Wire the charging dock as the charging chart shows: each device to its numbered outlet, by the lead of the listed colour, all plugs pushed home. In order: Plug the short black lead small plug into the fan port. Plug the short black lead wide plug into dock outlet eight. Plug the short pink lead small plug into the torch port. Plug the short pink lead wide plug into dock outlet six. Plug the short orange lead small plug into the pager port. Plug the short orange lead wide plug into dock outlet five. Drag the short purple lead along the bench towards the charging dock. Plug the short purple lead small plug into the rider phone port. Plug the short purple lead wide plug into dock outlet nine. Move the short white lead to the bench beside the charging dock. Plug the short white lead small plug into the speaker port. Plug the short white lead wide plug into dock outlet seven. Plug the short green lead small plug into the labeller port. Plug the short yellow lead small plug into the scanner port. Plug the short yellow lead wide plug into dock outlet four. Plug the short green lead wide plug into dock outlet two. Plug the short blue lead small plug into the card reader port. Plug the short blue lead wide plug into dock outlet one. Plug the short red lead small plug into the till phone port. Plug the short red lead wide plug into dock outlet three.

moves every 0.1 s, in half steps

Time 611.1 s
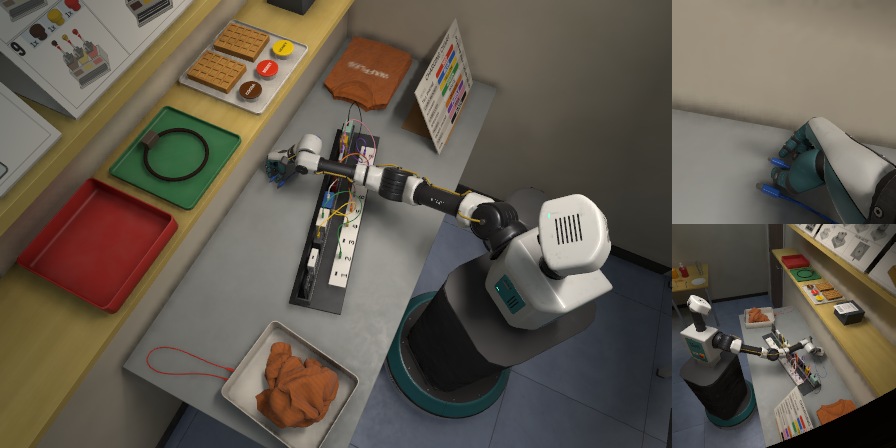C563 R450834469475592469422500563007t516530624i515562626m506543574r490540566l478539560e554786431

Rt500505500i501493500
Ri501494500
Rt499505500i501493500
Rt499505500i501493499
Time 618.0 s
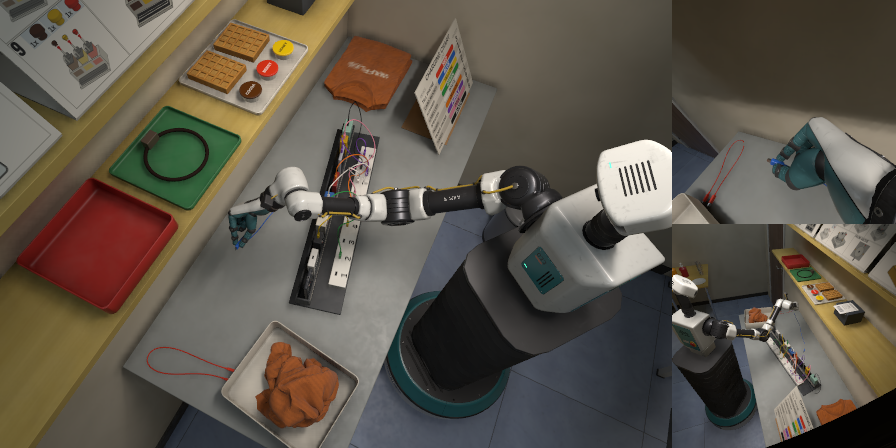C563 R441762371476574437407500536000t516536625i516553626m506544567r490542559l478541554e549761397

R504478498e502468500
hold
hold
hold
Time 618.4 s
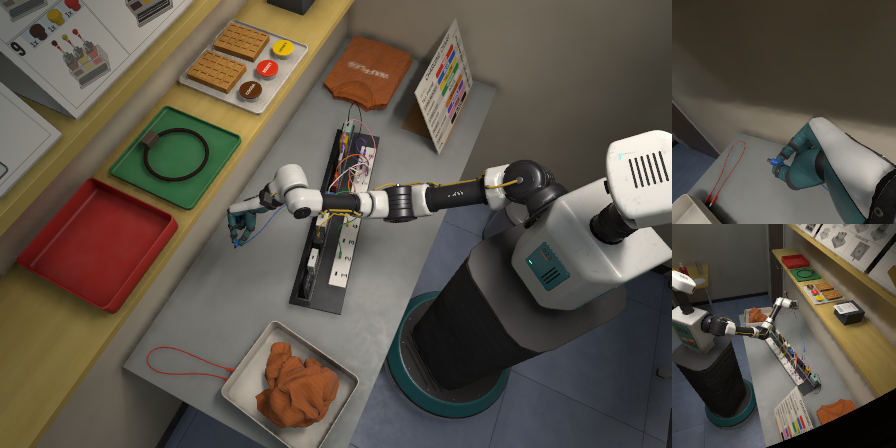C563 R441760371476574437407501536000t516536625i516553626m506544567r490542559l478541554e550757397

hold
hold
hold
hold
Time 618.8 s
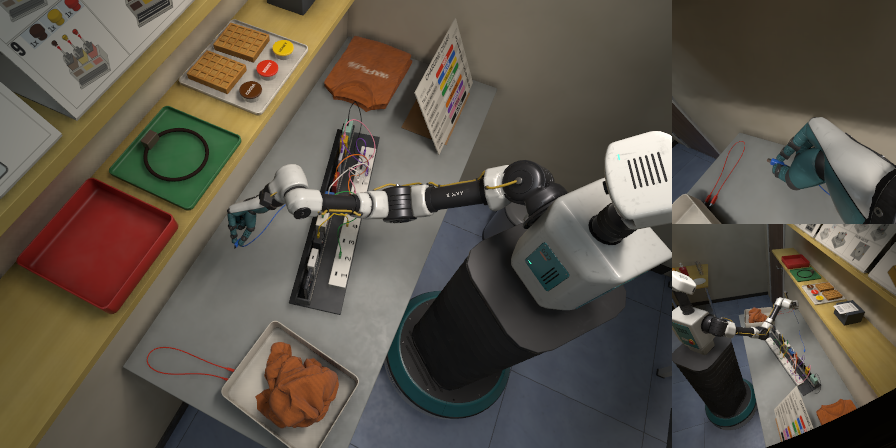C563 R441760371476574437407501536000t516536625i516553626m506544567r490542559l478541554e550757397

hold
hold
hold
B495506500
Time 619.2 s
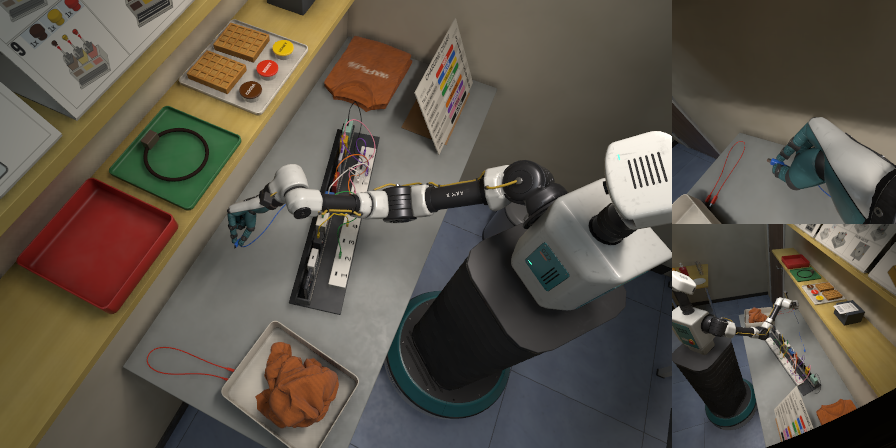C563 R441760371476574437407501536000t516536625i516553626m506544567r490542559l478541554e550757397

B487516500
B480525500
B478528500
B481524500
